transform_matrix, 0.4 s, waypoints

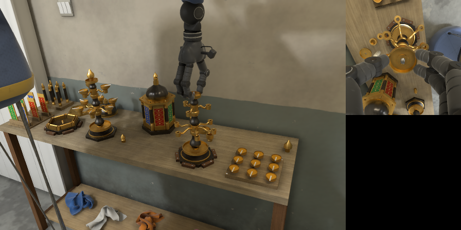R 660 -215 277, -1 1 -100, -100 0 1, 45, tips 0 -37 176, 15 30 178, -15 30 177. Camera -69 -799 643, 65 62 -44, 67 -74 -6
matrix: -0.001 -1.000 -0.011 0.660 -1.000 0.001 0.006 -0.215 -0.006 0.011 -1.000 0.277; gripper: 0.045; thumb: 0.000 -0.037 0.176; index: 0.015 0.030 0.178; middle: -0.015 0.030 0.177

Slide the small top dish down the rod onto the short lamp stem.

matrix: -0.001 -1.000 -0.007 0.661 -1.000 0.001 -0.004 -0.215 0.004 0.007 -1.000 0.278; gripper: 0.053; thumb: 0.000 -0.042 0.176; index: 0.015 0.035 0.178; middle: -0.015 0.035 0.177
